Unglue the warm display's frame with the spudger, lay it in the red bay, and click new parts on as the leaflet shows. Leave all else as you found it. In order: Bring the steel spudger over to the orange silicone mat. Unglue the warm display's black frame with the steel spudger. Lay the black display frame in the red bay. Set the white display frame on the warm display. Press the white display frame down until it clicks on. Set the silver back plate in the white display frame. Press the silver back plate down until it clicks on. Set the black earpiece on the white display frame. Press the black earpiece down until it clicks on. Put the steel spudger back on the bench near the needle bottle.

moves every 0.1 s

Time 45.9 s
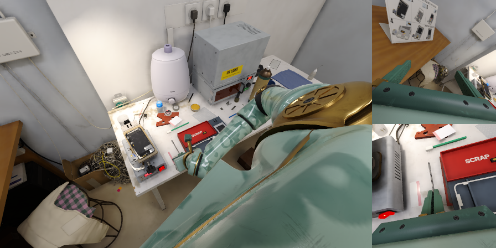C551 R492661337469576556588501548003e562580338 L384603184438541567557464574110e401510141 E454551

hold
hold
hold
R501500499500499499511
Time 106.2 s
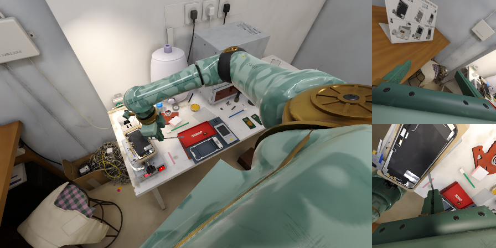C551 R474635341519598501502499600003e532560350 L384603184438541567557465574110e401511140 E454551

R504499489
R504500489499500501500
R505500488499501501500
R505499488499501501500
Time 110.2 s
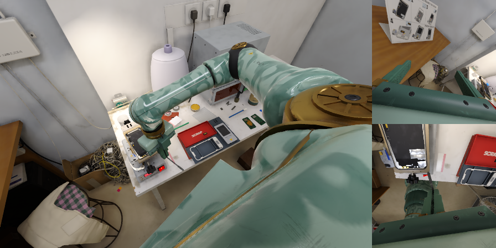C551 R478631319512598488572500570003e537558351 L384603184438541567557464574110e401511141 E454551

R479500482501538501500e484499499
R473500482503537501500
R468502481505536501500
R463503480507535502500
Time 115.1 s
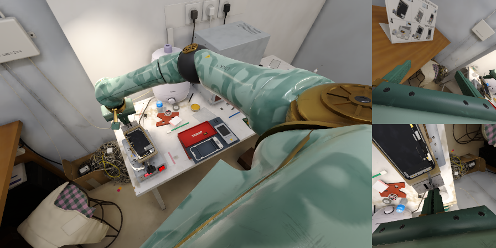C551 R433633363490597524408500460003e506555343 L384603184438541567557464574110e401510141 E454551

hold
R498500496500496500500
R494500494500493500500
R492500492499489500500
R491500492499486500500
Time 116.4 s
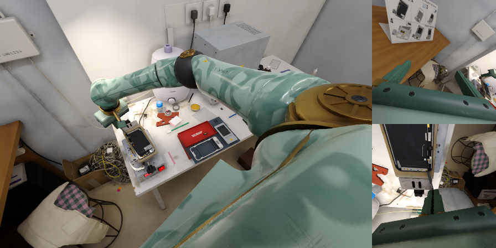C551 R425634358482597515436500423003e504557342 L384603184438541567557464574110e401510141 E454551

R508499505501517502500
R509499506502519501500
R511499506501519500500
R512500506500518500500e500494502
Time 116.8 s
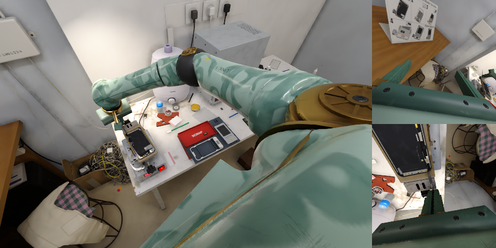C551 R428633360485596522418500442003e505556343 L384603184438541567557464574110e401510141 E454551

R512500506500516500500e501494502
R512500506500514499500e502497502
R512500505500510499500
R511500505500507499500
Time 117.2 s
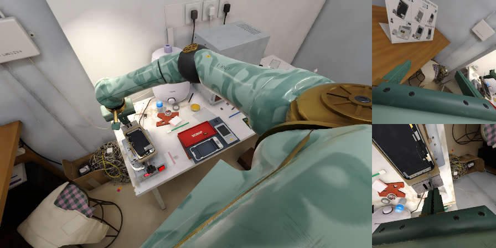C551 R433633363489596524408500460003e506555344 L384603184438541567557464574110e401510141 E454551

R512500505500506499500
R512500505500506499500
R512500505499506500500
R512500505499505500500
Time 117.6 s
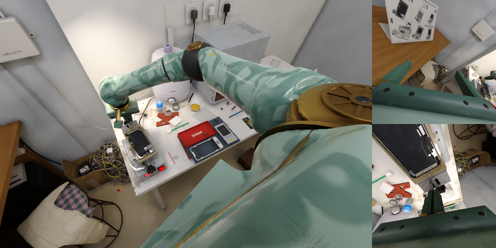C551 R436633365491596525405500468003e509554345 L384603184438541567557464574110e401510141 E454551

R512500505500505499500
R511500504500505499500
R508500502
hold
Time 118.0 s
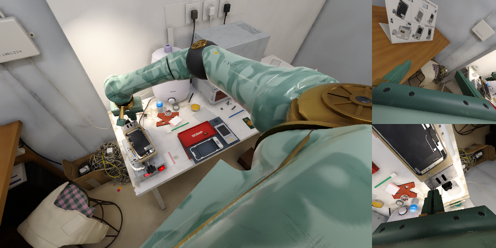C551 R441633368493596526403500476003e511554346 L384603184438541567557464574110e401510141 E454551

hold
hold
hold
hold
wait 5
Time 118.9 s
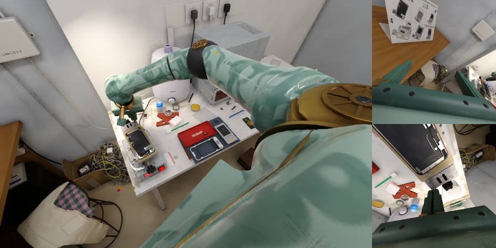C551 R441633368493596526403500476003e511554346 L384603184438541567557464574110e401510141 E454551

hold
hold
R505500500499502499500
R510500503499505499500
R513499504500510500500
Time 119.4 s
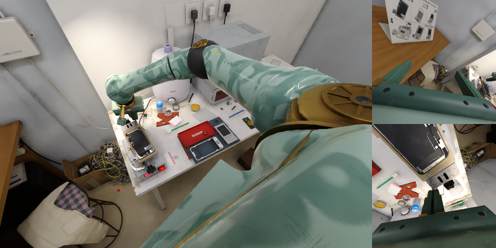C551 R442633369495596526402500480003e512554347 L384603184438541567557464574110e401510141 E454551

R514499503500515500500
R515499501500518499500
R513499500500518499500
R508499499500511500500
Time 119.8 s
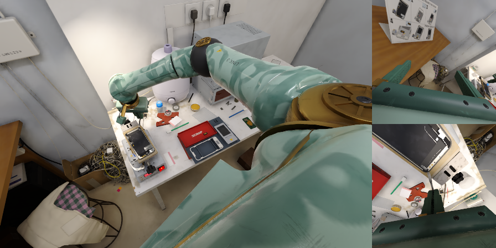C551 R448633370501596527400500504003e514553348 L384603184438541567557464574110e401510141 E454551

R503499499499504500500
hold
hold
hold
hold
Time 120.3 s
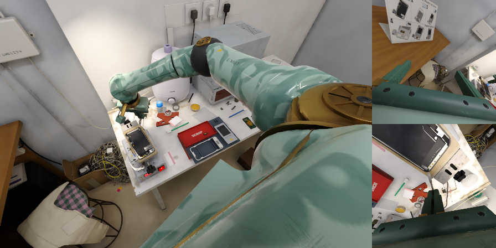C551 R449633370502597526400500508003e514553348 L384603184438541567557464574110e401510141 E454551

hold
hold
hold
R504500498500506500500
R508500497500513500500
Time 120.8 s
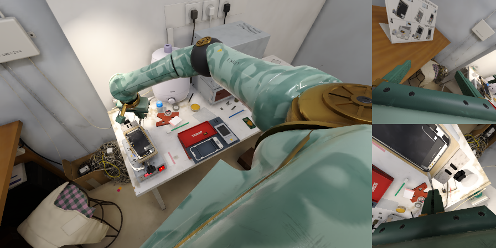C551 R449633370503596526401500511003e514553348 L384603184438541567557464574110e401510141 E454551

R511500496500516500500
R510499496500515500500
R507499496500509500500
hold
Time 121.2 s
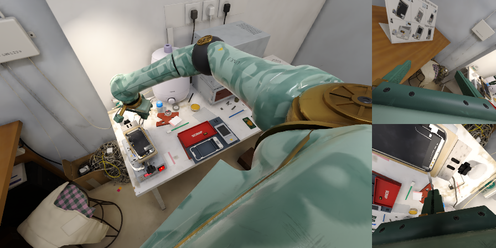C551 R452633369508596526404500529003e515552348 L384603184438541567557465574110e401510141 E454551

hold
R500500499499500500500
hold
hold
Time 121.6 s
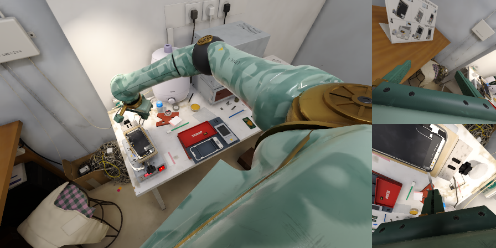C551 R453633369508596525404500530003e515552348 L384603184438541567557464574110e401510141 E454551

hold
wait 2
R500499499500501500500
R502499497500504500500
R503499496500507501500e499496500
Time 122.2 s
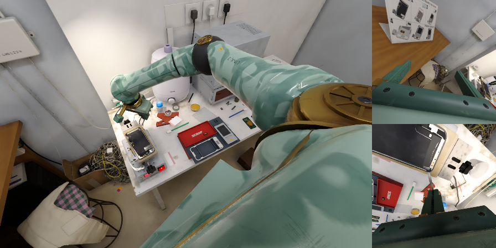C551 R453633369509596525406500533003e515552348 L384603184438541567557465574110e401510141 E454551

R504500494499508501500e499495501
R504499494499508500500e499497500
R502499495499505500500
hold
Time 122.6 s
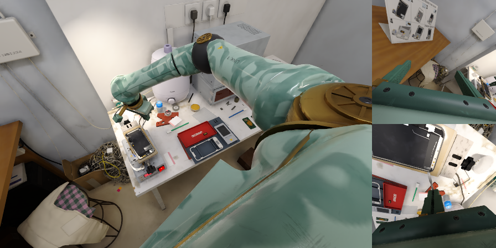C551 R455634368511596524409500542003e514551348 L384603184438541567557465574110e401511140 E454551

hold
hold
hold
hold
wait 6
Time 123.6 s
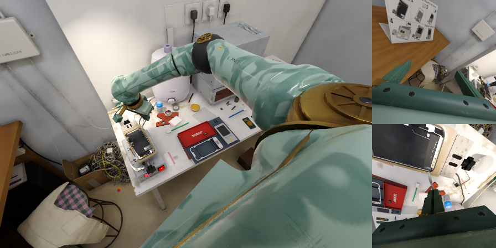C551 R455634368511596524409500542003e514551348 L384603184438541567557465574110e401511140 E454551

hold
hold
hold
hold
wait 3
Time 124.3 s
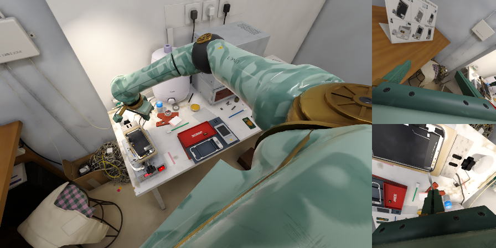C551 R455634368511596524409500542003e514551348 L384603184438541567557465574110e401511140 E454551

hold
R501500498
R503499500
R504499501
R504497502
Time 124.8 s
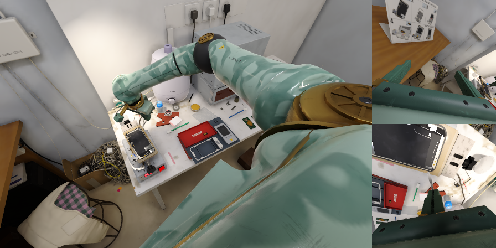C551 R456634368511597524409500541003e516551349 L384603184438541567557464574110e401511141 E454551

R502492502
R501488501
R500490500
hold
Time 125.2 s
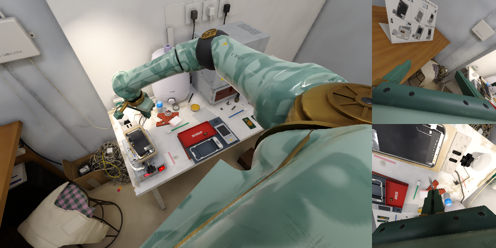C551 R456630369511597524409500541003e517549350 L384603184438540567557464574110e401511141 E454551

hold
hold
hold
hold
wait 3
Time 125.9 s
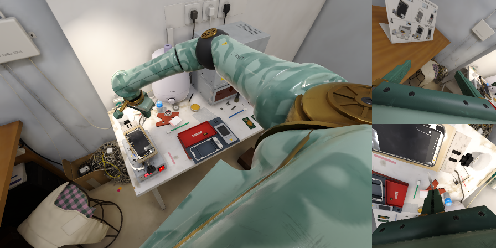C551 R456630369511597524409500541003e517549350 L384603184438541567557464574110e401511141 E454551

hold
R503500497499491500500
R506500495498480500500
R510500493496467500500
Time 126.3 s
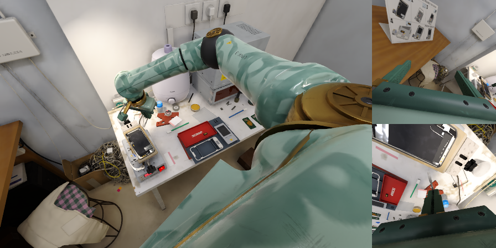C551 R457630368508597524404501529003e520549350 L384603184438541567557464574110e401511141 E454551

R512500490494457500500
R514501488493451500500
R514501487494449499500
R514500487495448499500
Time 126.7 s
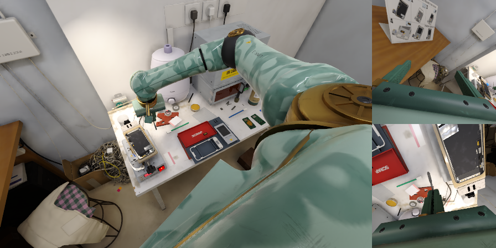C551 R463630362493599515411501454003e533550353 L384603184438540567557464574110e401511141 E454551

R515501487496448498500e525499502
R516500488497448498500
R517500488498448497500
R517500488498447497500
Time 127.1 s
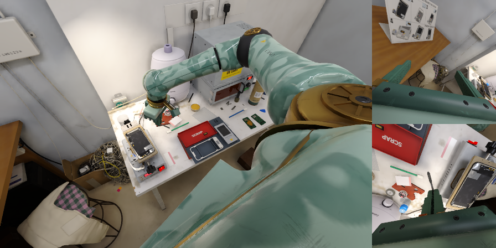C551 R470630357489599505467501406003e543550353 L384603184438541567557464574110e401510141 E454551

R517501487499447497500
R517501488500448497500
R517500488500448497500
R518500488500447497500
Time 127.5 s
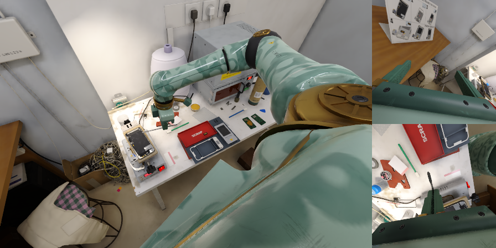C551 R477631352492600497541501409003e549551353 L384603184438541567557464574110e401510141 E454551

R518500489500447498500e509498499
R518500489501448498500e509497499
R517501489502448498500
R515508491502448499500
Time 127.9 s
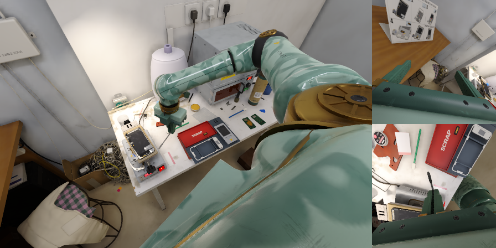C551 R484632348498600496592501462003e553551352 L384603184438541567557464574110e401511141 E454551

R512517494502448499500
R508530496502448500500
R504540498502450501500
R502544499502462501500
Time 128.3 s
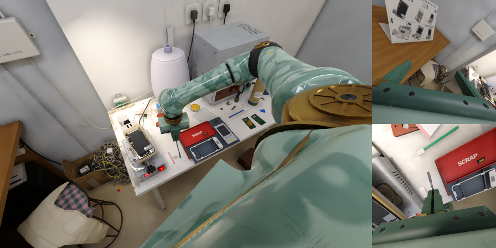C551 R487645346500600498595500532003e552557351 L384603184438541567557464574110e401511141 E454551

R501542500502475501500
R500537500501488501500e489516496
R500531500
R500521500
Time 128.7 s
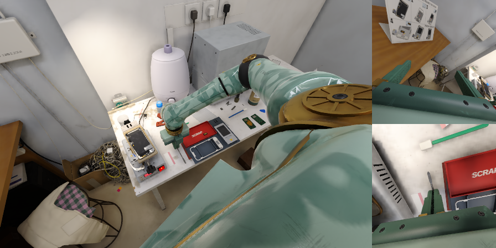C551 R487660347500600500588500547003e548564349 L384603184438541567557464574110e401511141 E454551

R501513500500500500500
R500506500
R500502500500500500510
hold
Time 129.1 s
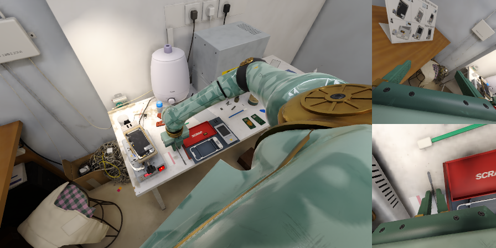C551 R487662347500600499588500547013e546566348 L384603184438541567557464574110e401511141 E454551

hold
hold
hold
hold
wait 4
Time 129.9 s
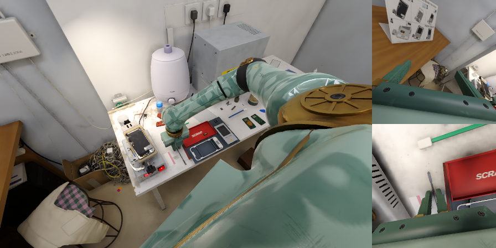C551 R487662347500600500588500547013e546566348 L384603184438541567557464574110e401511141 E454551

hold
hold
hold
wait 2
R500490500
